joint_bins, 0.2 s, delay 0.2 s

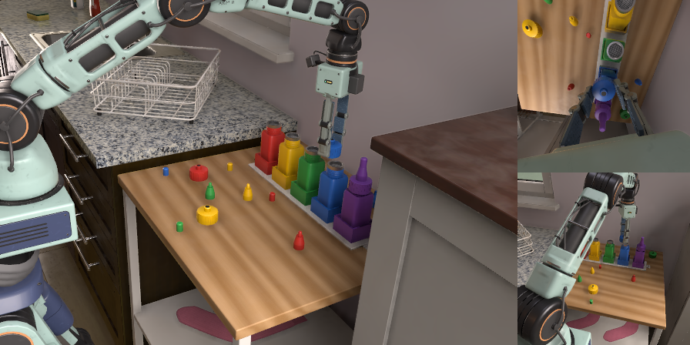R joints 18 50 16 55 -13 77 -119, 661 -116 188, -1 0 -100, 91 41 -1, 47. Torso joints 401. Base. Camera -85 -1015 700, 47 75 -46, 86 -51 5

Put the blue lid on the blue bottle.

128 130 128 126 128 129 125 81 128 128 128 128
